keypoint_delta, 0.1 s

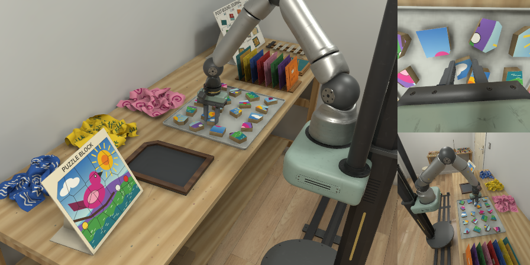R 60 821 1405, 0 100 0, -92 0 40, 34. Base. Camera 1651, 1 53 85, 100 -1 0

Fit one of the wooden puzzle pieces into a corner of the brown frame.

R498484498496500502504500498
